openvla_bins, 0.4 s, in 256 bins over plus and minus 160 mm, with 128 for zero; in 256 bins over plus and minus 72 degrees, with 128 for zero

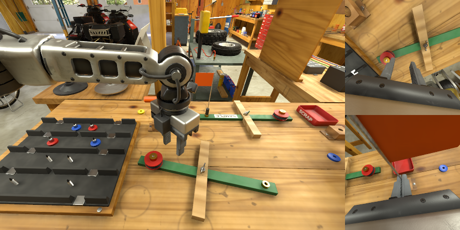R 634 -8 500, 1 14 99, 100 1 -2, 2. L 3 79 389, 0 79 61, 69 44 -58, 40. Base. Camera 412, 0 -79 -61

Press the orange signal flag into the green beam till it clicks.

128 117 119 128 128 128 0 183 155 133 128 128 128 93 128 128 128
